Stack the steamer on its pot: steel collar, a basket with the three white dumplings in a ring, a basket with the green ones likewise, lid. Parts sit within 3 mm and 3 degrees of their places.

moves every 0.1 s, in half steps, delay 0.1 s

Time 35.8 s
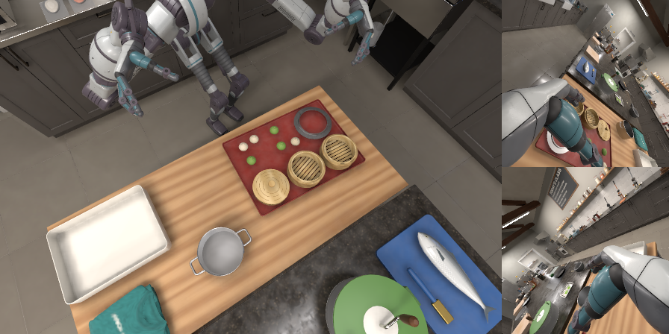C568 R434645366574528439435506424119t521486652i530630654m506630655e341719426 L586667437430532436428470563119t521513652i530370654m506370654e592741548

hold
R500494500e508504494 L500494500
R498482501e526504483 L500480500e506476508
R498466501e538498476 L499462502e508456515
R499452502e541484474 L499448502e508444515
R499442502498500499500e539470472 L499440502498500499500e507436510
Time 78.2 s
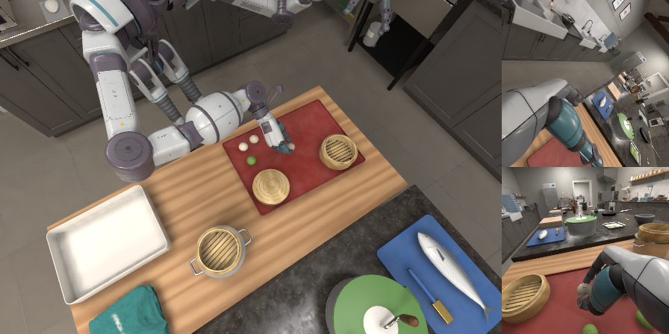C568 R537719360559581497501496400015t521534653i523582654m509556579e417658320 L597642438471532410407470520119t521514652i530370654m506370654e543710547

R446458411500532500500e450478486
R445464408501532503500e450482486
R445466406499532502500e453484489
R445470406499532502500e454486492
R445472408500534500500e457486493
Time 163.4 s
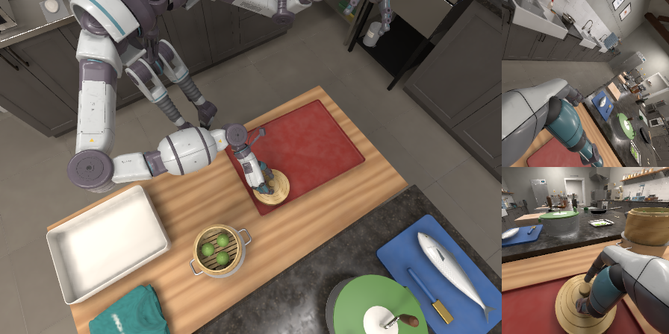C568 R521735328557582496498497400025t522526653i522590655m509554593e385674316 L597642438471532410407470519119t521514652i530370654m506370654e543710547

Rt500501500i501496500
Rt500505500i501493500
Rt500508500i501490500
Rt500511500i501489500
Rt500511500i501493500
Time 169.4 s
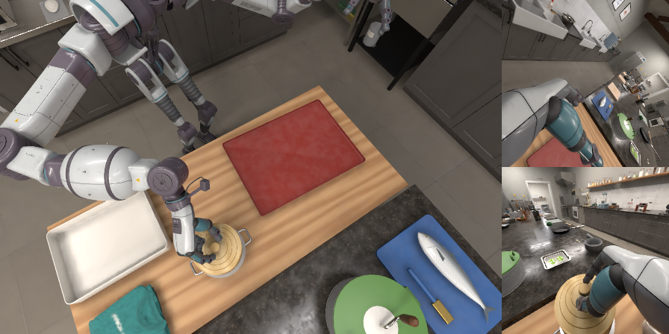C568 R474691264552583481470496405021t522528653i524585655m509555583e340653320 L597642438471532410407470519119t521514652i530370654m506370654e543710547

Rm500499506
Rm500499506
hold
hold
R495474507
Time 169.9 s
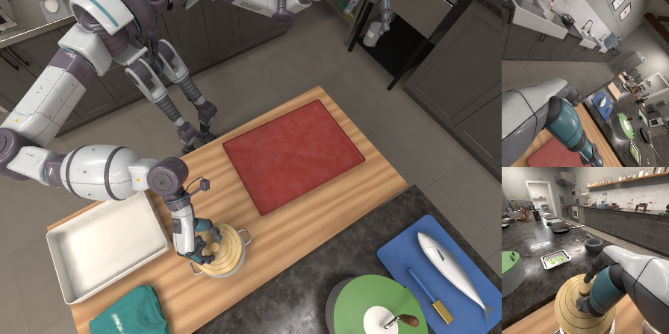C568 R474691264552583481470496405021t521529653i523587655m509554592e340653320 L597642438471532410407470519119t521514652i530370654m506370654e543710547

R489448517
R478440538
R469446561
R462452573
R458456576
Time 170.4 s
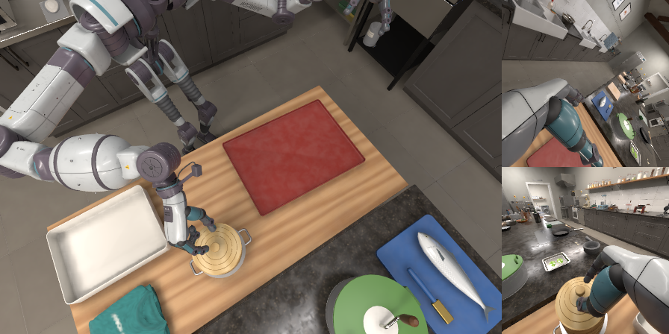C568 R470680272552583480470496405021t521529653i523586655m509554593e336651322 L597642438471532410407470520119t521514652i530370654m506370654e543710547

R461462570
R465464565
R471470555
R477474545
R486486524
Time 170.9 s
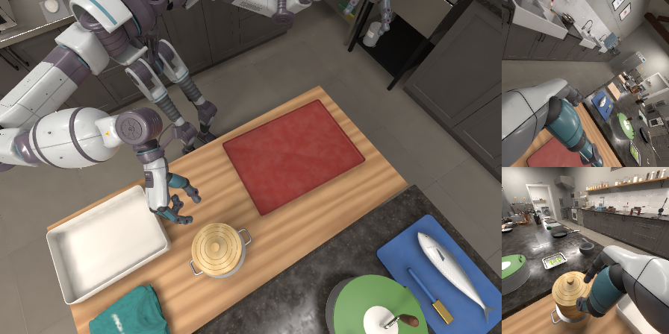C568 R459669289553583480470496405021t521529653i523586655m509554593e326649326 L597642439471532410407470520119t521514652i530370654m506370654e543710547

hold
hold
hold
hold
hold
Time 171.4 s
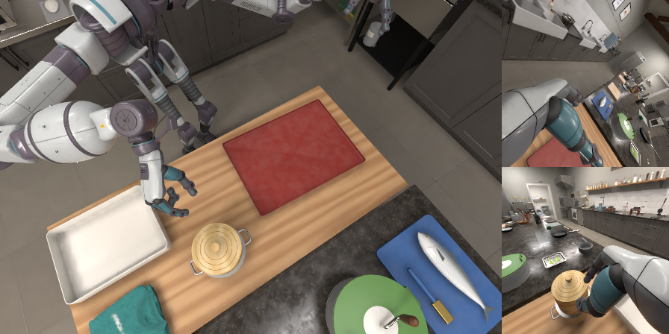C568 R458668292552583480470496405021t521529653i523586655m509554593e325649327 L597642438471532410407470519119t521514652i530370654m506370654e543710547

R499500502
hold
hold
hold
hold
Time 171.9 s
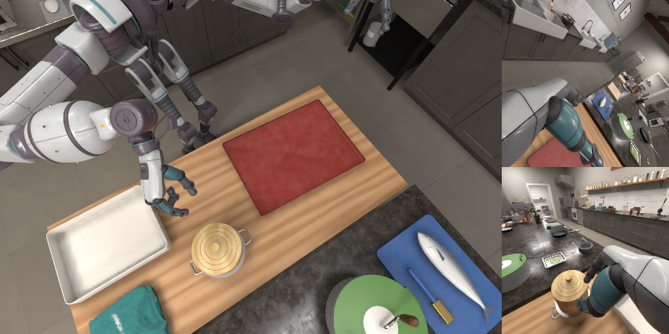C568 R458668292552583480470496405021t521529653i523586655m509554593e325649327 L597642438471532410407470519119t521514652i530370654m506370654e543710547

hold
hold
hold
hold
hold
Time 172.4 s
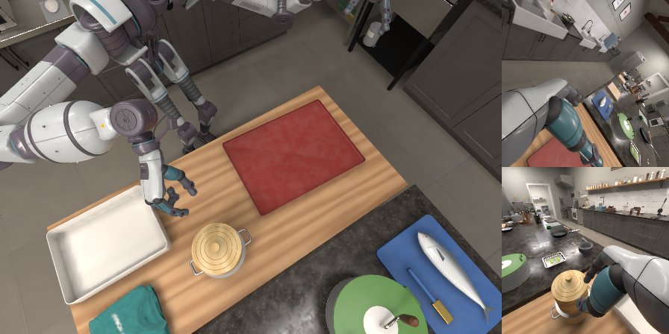C568 R458668292552583480470496405021t521529653i523586655m509554593e325649327 L597642439471532410407470519119t521514652i530370654m506370654e543710547

done
